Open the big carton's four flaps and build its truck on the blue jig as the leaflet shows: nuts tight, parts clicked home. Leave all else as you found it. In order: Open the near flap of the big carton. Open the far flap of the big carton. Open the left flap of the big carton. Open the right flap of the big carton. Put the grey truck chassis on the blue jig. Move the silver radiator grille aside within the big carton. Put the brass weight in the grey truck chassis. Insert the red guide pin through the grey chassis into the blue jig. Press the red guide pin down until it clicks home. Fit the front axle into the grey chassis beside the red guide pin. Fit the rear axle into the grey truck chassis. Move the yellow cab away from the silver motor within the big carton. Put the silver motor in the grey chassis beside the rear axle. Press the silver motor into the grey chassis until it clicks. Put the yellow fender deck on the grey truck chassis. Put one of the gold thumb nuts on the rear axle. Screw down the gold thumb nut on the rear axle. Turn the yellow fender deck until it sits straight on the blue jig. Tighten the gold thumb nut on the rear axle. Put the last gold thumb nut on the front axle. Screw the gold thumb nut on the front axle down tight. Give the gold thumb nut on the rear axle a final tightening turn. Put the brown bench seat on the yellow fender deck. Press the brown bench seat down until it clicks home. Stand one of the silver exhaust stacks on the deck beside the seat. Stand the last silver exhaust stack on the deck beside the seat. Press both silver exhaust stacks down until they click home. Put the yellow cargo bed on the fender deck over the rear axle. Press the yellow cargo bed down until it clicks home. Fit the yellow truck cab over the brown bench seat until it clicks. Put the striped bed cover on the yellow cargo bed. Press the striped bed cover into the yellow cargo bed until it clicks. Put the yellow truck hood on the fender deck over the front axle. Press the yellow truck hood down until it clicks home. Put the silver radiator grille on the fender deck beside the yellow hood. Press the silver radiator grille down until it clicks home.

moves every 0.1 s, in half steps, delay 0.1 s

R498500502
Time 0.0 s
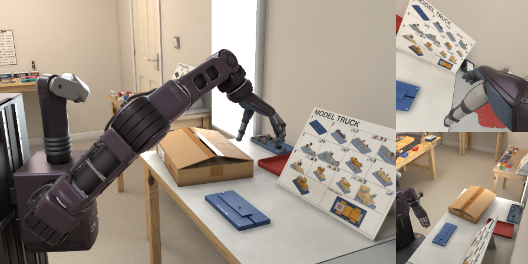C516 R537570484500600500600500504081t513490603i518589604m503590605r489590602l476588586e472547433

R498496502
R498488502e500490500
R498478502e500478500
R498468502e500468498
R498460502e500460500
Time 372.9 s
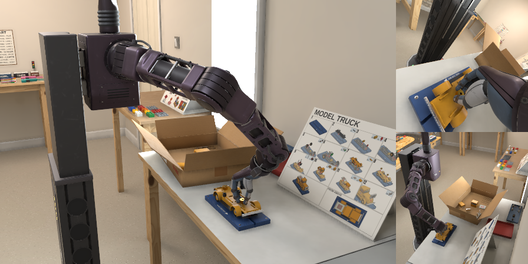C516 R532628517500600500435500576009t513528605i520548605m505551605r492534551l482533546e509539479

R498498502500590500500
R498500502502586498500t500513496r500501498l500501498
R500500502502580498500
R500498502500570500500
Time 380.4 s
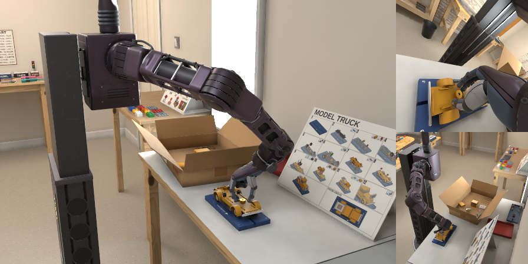C516 R532627517500600501403500524025t513520604i520558605m505558605r492534555l482532550e515541486

R500502500498408498500e532484545
R500502502498414500500
R500502502498418500500
R498502502500430500500e511490518
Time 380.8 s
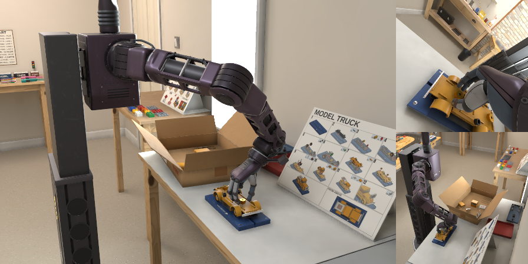C516 R532627517500600500409500459025t513520604i520558605m505558605r492534555l482533550e521539494

R498502502500458498500
R498500502500484498500
hold
R498500500
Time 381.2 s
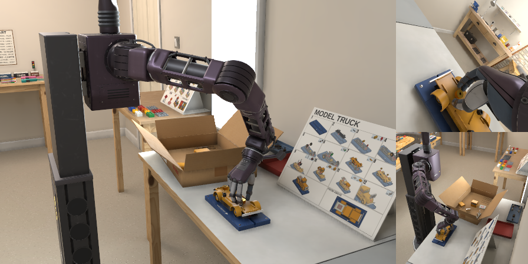C516 R532628517501600500427501431025t513520604i520558605m505558605r492534555l482533550e522538497

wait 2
R498498500500502500500t500505500i500495500m500495500
R498498500500506500500
R498498500500508500500i500495500m500495500
R496500501498510500500t500504500i500495500m500495500
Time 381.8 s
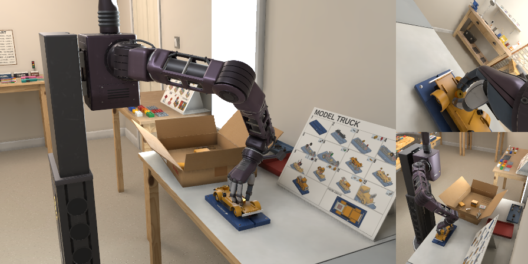C516 R532628517501600501426501433019t513523604i520555605m505555605r492534555l482533550e522538497

R496500501500528500500t500504500i500495500m500495500
R498500502500548500500t500499500i500495500m500495500
R498498500500568500500i500494500m500499500
R496500501500580500500i500494500m500499499
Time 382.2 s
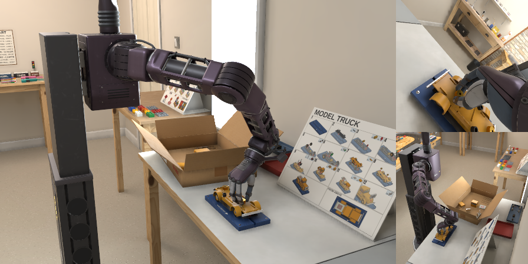C516 R532628517500600500414500448012t513525605i520549606m505551606r492534555l482533550e521539495

R498500502500588500500e481502471
R498500502502590500500t501507499i499499499m500495498
R498498502502594500500t501511498i499497498m500493498r500500498l500500498
R498500502500596500500t501513496i498496497m499491497
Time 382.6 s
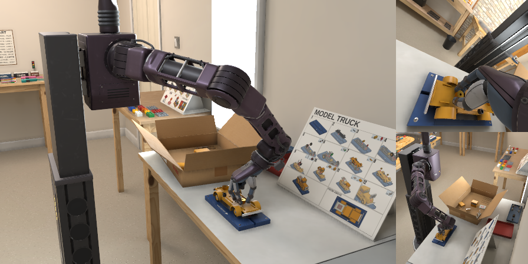C516 R532628517500600500400500508011t513524604i520545606m506551606r492534555l482533550e517540489

R499500504500596500500t500508498i499497498m499494498r500500497l501500498e463494454
R499498504502598500500m499493497l501500498
R500498502502596498500r500500498
R498500502500592500500r500500498l500500498
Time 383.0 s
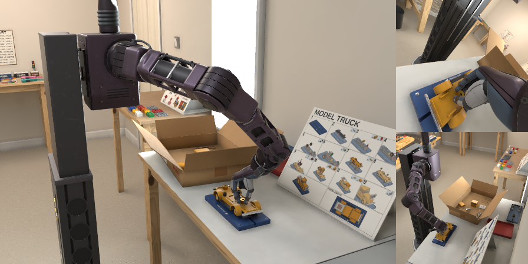C516 R532628517500600500429500570009t513527604i520546605m505550606r492534553l483533548e509539479

R498500502500588500500t500508498r500500498l500500498
R500500500500586500500t500509497i499496499m500492497r500500498
R500500500500582500500t500510497r500500498l500501498
R500500500502572498500m500491496r500500498
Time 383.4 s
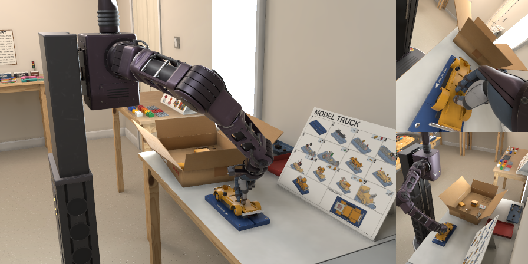C516 R532628518500600500486500599008t513527604i520546605m505551606r492533551l482533545e499537470

R500500500502544498500i499495498r500501498
Rl500501499
hold
hold
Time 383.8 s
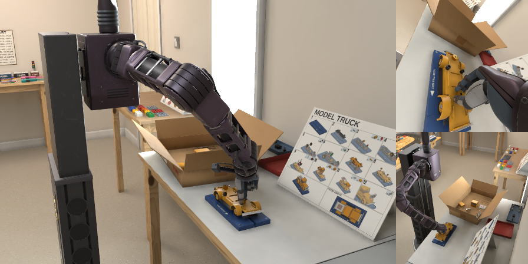C516 R532628518500600501521499598008t513528604i520546605m506551606r492534548l482534544e494536466

R500500498498496500500t500504499i499498499m500495498
R500500498498492500500t499500500i499500500m500499500
R500500498498490500500t500498500i500502500m500502500
R500500498500486498500t500495500i500503500m500504500
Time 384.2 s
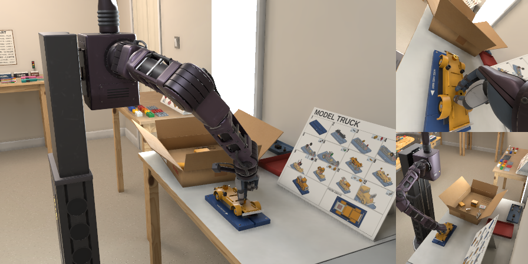C516 R532628518500600501519499598010t513528604i520547605m506552607r492534548l482535543e495536466

R500500500500470498500t500491500i500510500m500507499r500500502l500499502
R498498502498450500500t500494500i500511499m499506498l500499503
R498496502498430500500t500497500i500511499r500500504
R501494504500418500500i500504499m500500499l500499504
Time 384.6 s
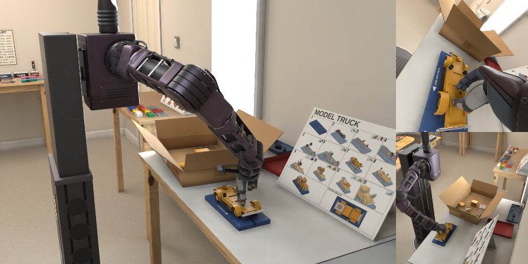C516 R532628517500600500499500600024t513521604i520556605m506559606r492534549l482534545e497537468

R500496502500412500500i500500501e550510540
R498498502498406500500m500498500r500500502l501499503
R500498502498404500500i500498500
R500500500498404500500i500498500r500500502
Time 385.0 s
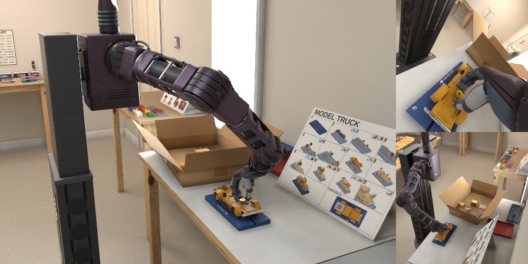C516 R532627517501600501441500581026t513520604i520560606m505559605r492534553l482533549e506539475

R500500502498402500500r500500502
R500498502498402500500e539502550
R500498502498402500500
R500500502498404498500e535490547
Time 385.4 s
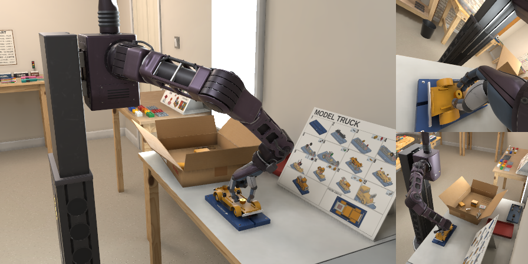C516 R532627517500600501403500525025t513520604i520558606m505558605r492534555l483532550e514541485

R498502500498408498500e532484545
R498502500498412500500
R498502502498418500500
R500504502500430500500e512494520
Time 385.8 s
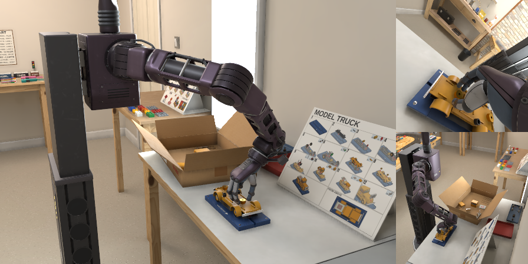C516 R532627517500600500409500459025t513520604i520558606m505558605r492534555l483532550e521539494

R500502502500456500500
hold
hold
hold
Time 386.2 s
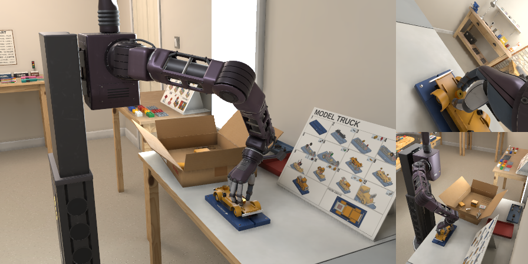C516 R532628517500600500428500431025t513520604i520558606m505558605r492534555l483532550e522538497

R496498501500504498500t500504501i500494500m500496501
R496498501500506498500
R498500500500508500500i500494500m500495500
R498500500500512500500t499506500i500494500m500494500
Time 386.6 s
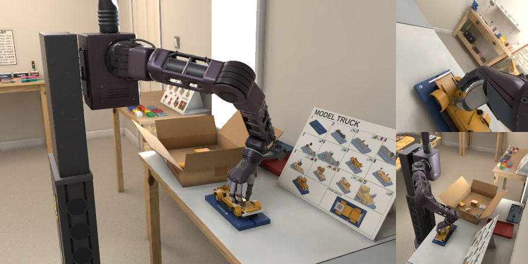C516 R532628517501600500426501432019t513523605i520554606m505556606r492534555l483532550e522538497

R498500500500528500500t499506500i500494500m500494500
R496498501500548500500t500504500i500494500m500494500
R496500501500566500500t500504499i499497499m500498499
R498500500500578500500t501509497i499497498m500497497r500500499e488504480
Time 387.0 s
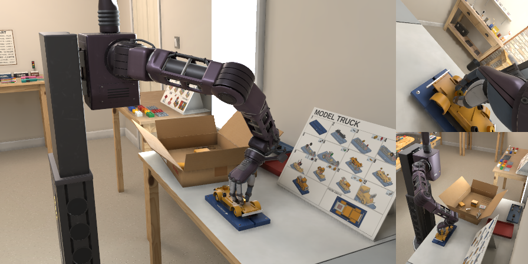C516 R532628517500600500414500449012t512525606i521548606m505551606r492534555l483532550e521539495

R498500502500588500500t502514496i499496498m500495497r500500497l500500498
R498498502500592500500t503515495i499495498m500494497
R496498501502594500500m500493497
R496498503502596500500t502513496r500500498l501500498e465498453
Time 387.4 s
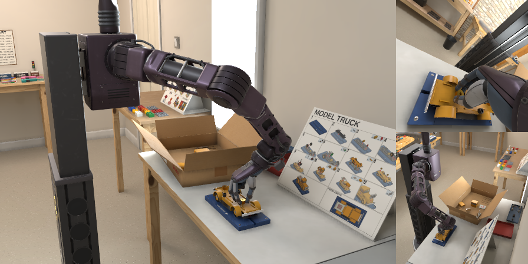C516 R532628517500600499400500508010t512527605i520548605m505551606r492534553l482532548e517540489

R496498503500598500500t501512496r500500498
R496498503500598500500i498494498m499492497r500500498l501501498
R498498502502594500500
R498498502502594500500r500500498l500500498
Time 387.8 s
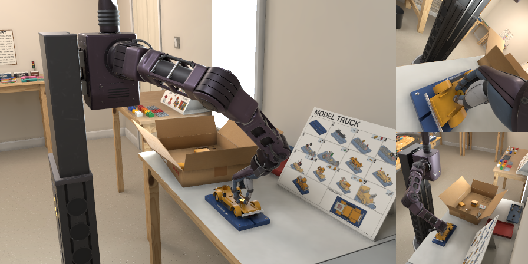C516 R532628517500600499429500570010t513528605i520548605m506551605r492534551l483533546e509539479

R498498502500590498500
R498500502500584498500
R500500502502580500500m500493497r499501498l500501499
R500498502502570500500
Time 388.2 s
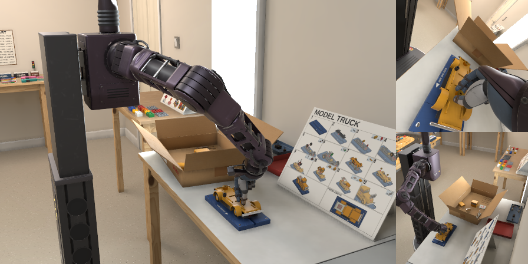C516 R531628518500600499486501599009t513527605i520548605m505551605r492534549l483533544e499537470

R500498500500542500500
R500498500500516500500
Rr500501499l500501499
hold
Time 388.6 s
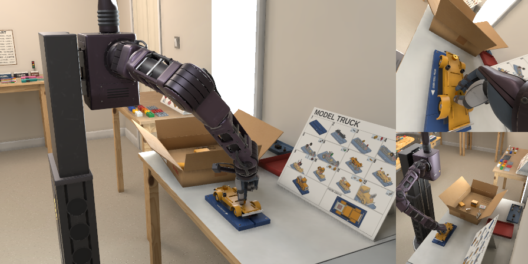C516 R531628518500600500520500598010t513528605i520548606m505551606r491535548l482534544e495536466

hold
R500500500500496498500t501506498i500497499m500496498
R500500500500492498500t500499500i500499500m500499500r500499501l500499501
R500498500498490500500t500498500i500502500m500502500
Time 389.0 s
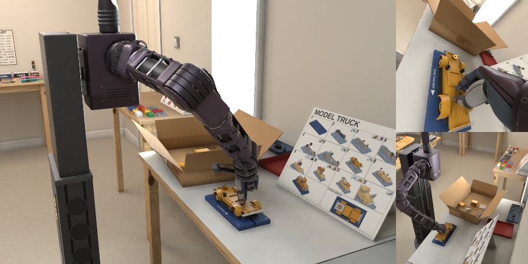C516 R532628518500600501520499598010t513528604i520549606m506552606r492535547l482535543e494536466

R500498500498488500500t500496500i500504500m500504500
R500498500500472500500t500492500i500510499m500507499r500500502l500500501
R500498502500450500500t500494500i500509499m500507499r500500503l501499503
R498496502500432500500i499507499m500503500r500499503
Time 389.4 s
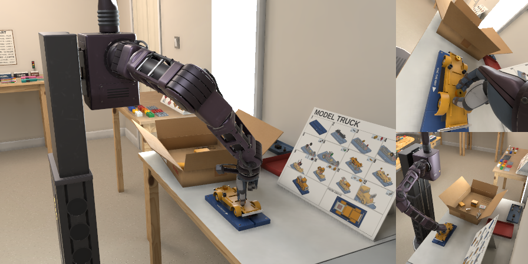C516 R532628517500600500504500600022t513522605i520555606m506557605r492534549l482534544e496536467

R499494504500420500500i499503500r500499505l501498503e544508533
R498494502498412500500i499500500l500500504
R502496502498408498500i500498501m500499500r500500503l500500503
R500500502498404500500t500501500
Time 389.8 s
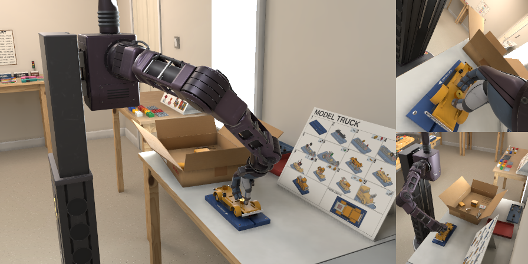C516 R532627517501600500448500585027t513520605i519559605m506559606r492533554l482532548e503538473

R500500502498402500500i501499500r500500501
R500498502498402500500r500500501l500500501
R500498502498402500500e539502550
R500498502498404500500
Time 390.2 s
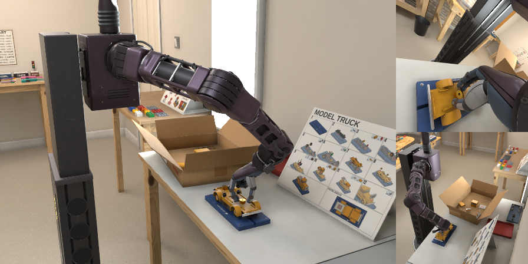C516 R532627517500600501405500532025t513521605i520558605m506559606r492533555l482532550e512541483

R500500502498406500500e532490545
R500502502498408500500e530484543
R500502502500412500500
R500502502500420498500
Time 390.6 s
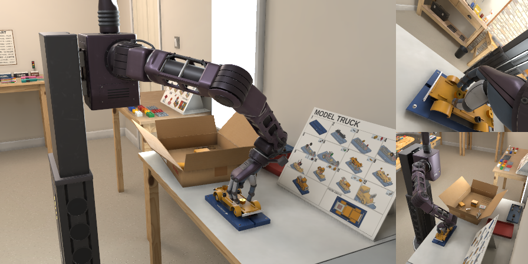C516 R532627517500600500406500466025t513521605i520558605m506559606r492534555l482532550e520539492

R498502500498428498500e514492524
R498502502498456500500
R498500502500484500500
hold
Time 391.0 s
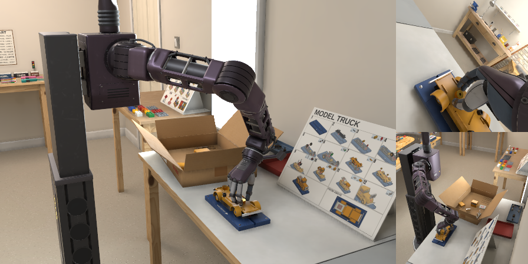C516 R532628517500600500427500431025t513521605i520558605m506559606r492534555l482532550e522538497

hold
hold
R498500500500504500500t500505500i500495500m500494500
R498500500500506500500
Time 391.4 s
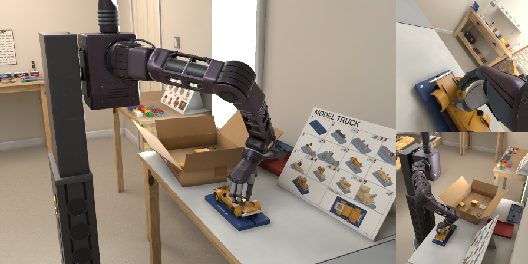C516 R532628517500600500427500431025t513521605i520558605m506558606r492534555l482532550e522538497

R498498500500506500500t500505500m500494500
R496498501500510500500t500504500i500495500m500494500
R496498501500528500500t500502500i500495500m500494500
R496500501500550500500t500499500i500495500m500496500
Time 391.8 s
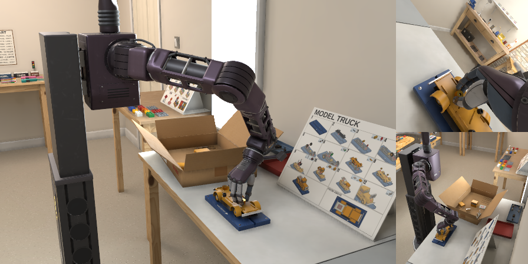C516 R532628517500600500422500437014t513525605i520552605m506552606r492534555l482532550e522538496

R498500500500568500500i500495500m499499499
R498500502500580500500i500495500e488504480
R498500502500586500500i500495500
R498498502500592500500t500503500i499497500m500497499
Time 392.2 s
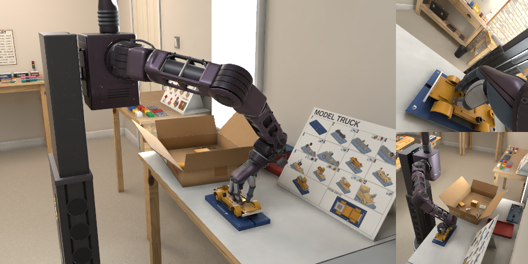C516 R532628517500600500402500482013t513524605i521546606m505551606r492534555l482532550e520539493

R498498502500596500500t500508498i499498498m500495498r500500499l500500499
R498500502500598500500t501512497i498496498m500493498r500500498l501500498
R498500502502596500500t501509497i499497498e461492452
R498498502502596498500r500500497l501501498
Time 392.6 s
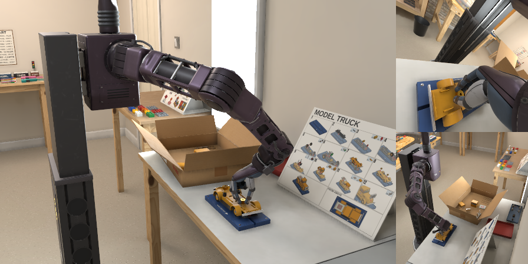C516 R532628517500600500413500550009t513527604i520545605m505551606r492534554l482532549e514540484

R499498504500594498500t501509498i499496499m500492497l501500498
R498500502500594500500t500510497i499495498m500491496r500500498
R498500502502590500500t500511497r500500498l500500498
R500500500502586500500r500500498l500500498
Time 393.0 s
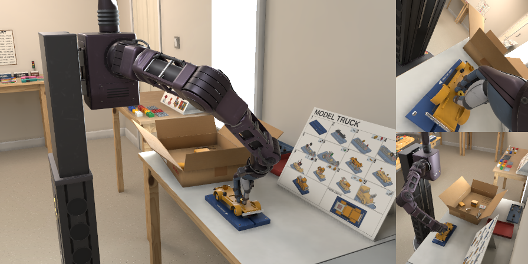C516 R532628518500600500464500593008t513527604i520544605m506551606r492533552l483533547e504538474

R500500500500580500500i499497499m499491496r500500498
R500500500500570500500
R500500500500542498500t501511497r500501498l500501498
R500500500500516498500
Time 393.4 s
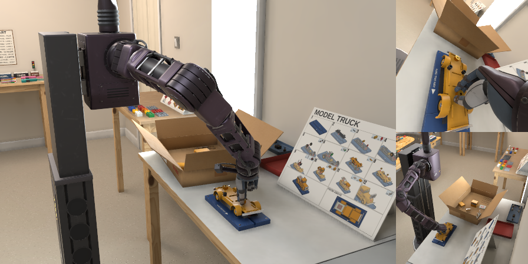C516 R532628518500600500517500599008t513528604i521545605m505551606r492533550l483533545e496536467

hold
hold
R500500500500494500500t500507498m499492497r500501499
R500500498500492500500t500502499i499499499m500497499r500501500
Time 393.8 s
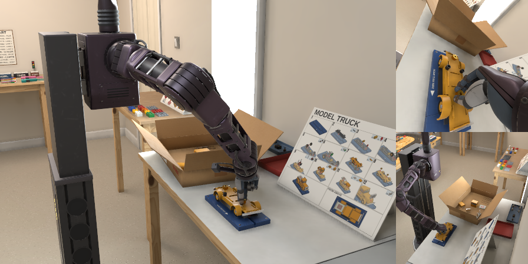C516 R532628518500600501521499598008t513528604i521545605m505551606r492534548l482534543e495535466

R500500498498490500500t500499500i500501500m500501500r500500501
R500500500498486498500t500497500i500503500m500503500r500499501
R500500500500470498500t500495500i500504500m500504499r500499500
R498498500500450500500t500491500i501512499m500507498r500499502l500500502
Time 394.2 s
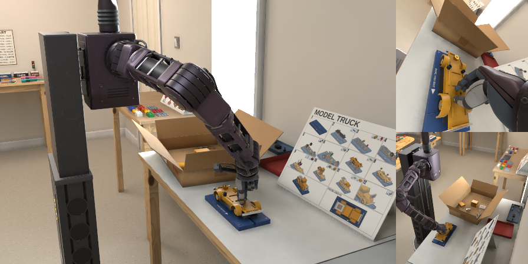C516 R532628517500600500513500599012t513526604i521548606m505554607r492534549l482534543e495536467

R498496502498430500500t500495500i500513499r500499503l500499503
R501494504498418500500i498511499m500502499r500500505l499501504
R500496502498412500500i498503500l500499504
R498498502500406500500i499498500e551510546
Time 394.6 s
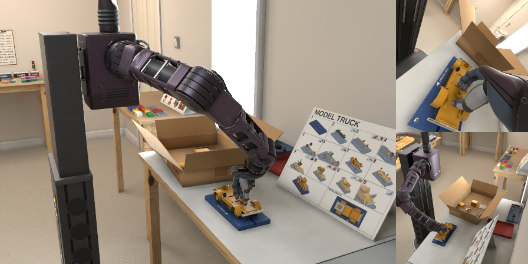C516 R532627517500600500464500593027t513520604i520561605m505560605r492533552l482534547e500538471

R498498502500402500500i500497501r499500502l501499503
R500498502498400500500
R500500502498400500500e548508554
R500500502498400500500i500499500r500500501
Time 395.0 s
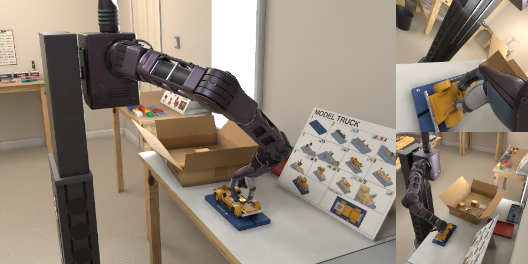C516 R532627517500600501413500549026t513521604i520559605m505559605r491534555l482533550e510540480

R500498500498402498500
R498498500498402498500e535492547
R500500502498408500500
R500502502498412500500e528488542
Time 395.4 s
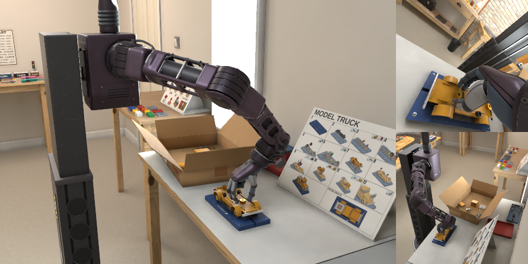C516 R532627517501600501402501482025t513521604i520558605m505559605r492534555l482533550e518540490

R498504500498420500500
R498502500498430500500
R498502502498456500500
hold
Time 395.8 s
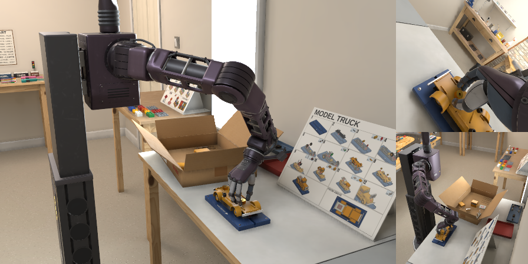C516 R532628517500600500425500434025t513521604i520558605m505559605r492534555l482533550e522538496

hold
R498498500500500498500
hold
hold
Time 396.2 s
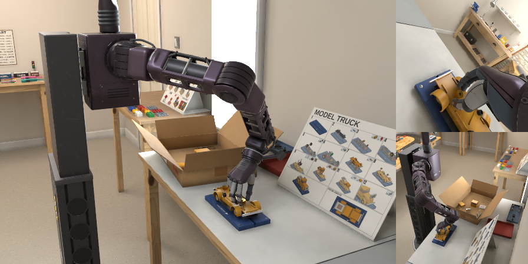C516 R532628517500600500428500431025t513521604i520558605m505559605r492534555l482533550e522538497

R498500500500504500500t500504500i500495500m500496500
R498500500500506500500
R498500500500508500500i500495500m500496500
R498498500500510500500t499504500i500494500m500496500
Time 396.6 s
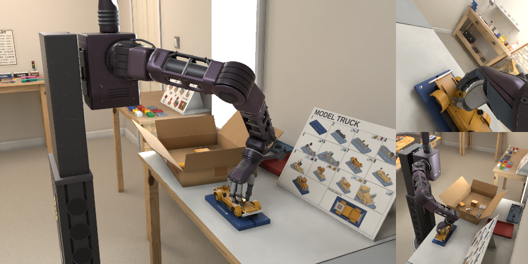C516 R532628517500600500426500433019t513524604i520554605m505555605r492534555l482533550e522538497

R496498501500528500500i500495500m500496500
R496500501500548500500t500504500i500494500m500496500e494504489
R498500500500568500500t500499500i500494500m500496500
R498498502500580500500i500499500m500495500
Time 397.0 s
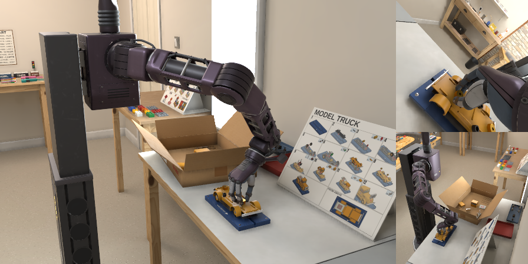C516 R532628517500600500411500454012t512525605i520549606m505552605r492534555l482533550e521539495

R498498502502588500500t500505499i499498499m500499499e480502469
R498500502502592500500t501510498i499497498m500497498r500500498l500500498
R498500502500594500500t501514496i499494497m500495497
R498500502500596500500r500500497l501500498
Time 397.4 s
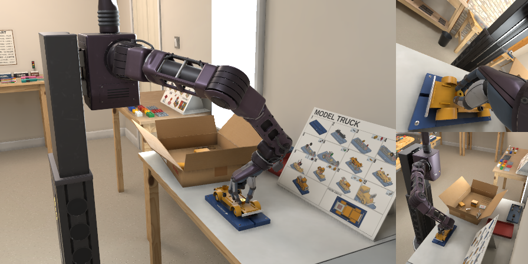C516 R532628517500600500401500516011t512526604i520547605m506552605r492534555l482533549e517540489

R498498502500596500500i499493498m499493497l501500498e461496450
R498498502502596500500t501511497r500500498
R498498502502594498500i498494498m499492497r500500498l500500498
R498498502500594498500r500500498l500500498
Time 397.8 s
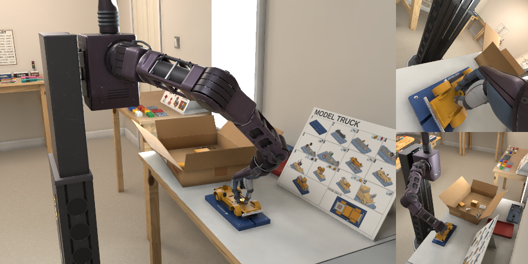C516 R532628517500600500435500576009t512527604i521547605m505552605r492534552l483533547e509539479

R498500502500590500500
R500500502502586500500r500500498l500501498
R500500500502580500500
R500500500500570498500
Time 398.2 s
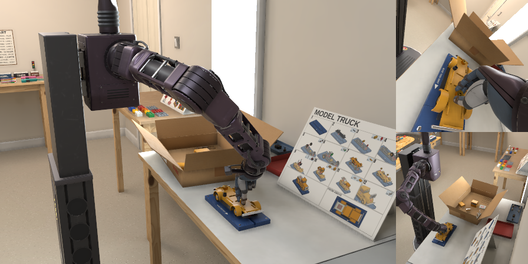C516 R532628518500600500494500600010t512527604i520547605m505551605r492533550l482533545e499537470

R500500500500544498500m500493497r500501498l500501498
hold
hold
hold
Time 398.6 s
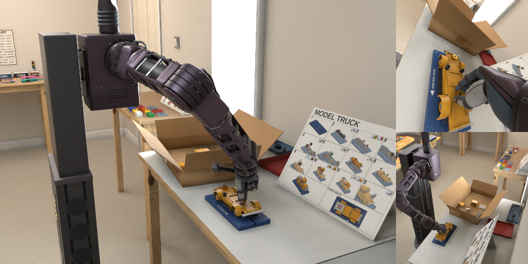C516 R532628518500600501521499598010t512527604i520547605m505552605r492534548l482534543e494536466

R500500500500494500500t500505499i499496499m500496499
R498500498498492500500t499500500i500499500m499500500
R500500500498490500500t500498500i500502500m500502500
R500500500500486498500t500496500i500504500m500504500
